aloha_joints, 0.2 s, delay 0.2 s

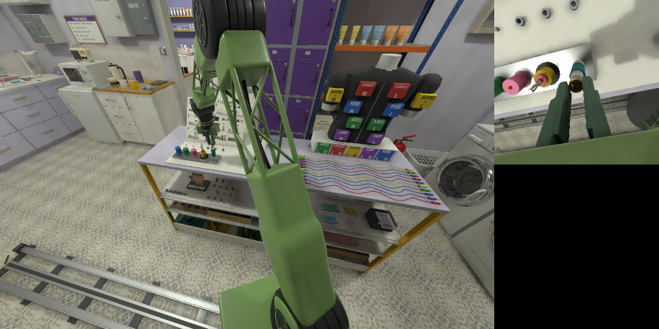R joints -12 33 101 -8 40 46, 847 151 974, 13 -6 -99, -47 -88 0, 17. Torso joints 564. Base. Head -16 40. Camera 22 172 1495, 74 -21 -64, -27 -96 0
[-0.215, 0.570, 1.769, -0.138, 0.694, 0.807, 0.16, 0.564, 0.000, 0.000, 0.000, -0.273, 0.697]

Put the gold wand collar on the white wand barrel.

[-0.215, 0.579, 1.778, -0.141, 0.678, 0.810, 0.13, 0.564, 0.000, 0.000, 0.000, -0.274, 0.697]
